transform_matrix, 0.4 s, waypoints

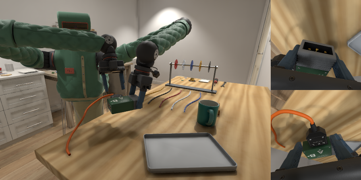R 586 284 148, 41 14 -90, -31 95 0, 65. L 655 365 104, 8 -25 -97, 95 31 0, 70. Camera 1218 305 338, -95 11 -30, 11 99 0
right matrix: -0.856 -0.310 0.413 0.586 -0.279 0.951 0.135 0.284 -0.435 0.001 -0.900 0.148; gripper: 0.065
left matrix: -0.304 0.949 0.083 0.655 0.917 0.315 -0.245 0.365 -0.259 0.001 -0.966 0.104; gripper: 0.070

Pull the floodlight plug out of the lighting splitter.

right matrix: -0.853 -0.315 0.417 0.612 -0.282 0.949 0.141 0.294 -0.440 0.003 -0.898 0.114
left matrix: -0.304 0.949 0.082 0.655 0.914 0.315 -0.255 0.365 -0.268 -0.003 -0.963 0.105; gripper: 0.060
